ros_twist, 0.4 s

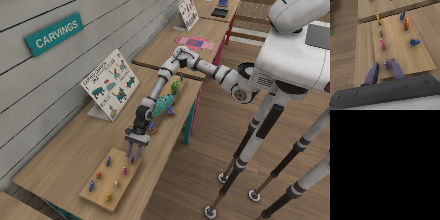R 598 449 87, -10 68 -73, 99 14 0, 34. Base. Camera 217 802 933, 34 -60 -72, -86 -51 2

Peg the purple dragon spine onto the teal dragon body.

twist: {linear: {x: 0.003, y: 0.014, z: -0.038}, angular: {x: 0.00, y: 0.00, z: 0.01}}
gripper: {position: 0.034}
cmd_vel: {linear: {x: 0.000, y: 0.000}, angular: {z: 0.000}}
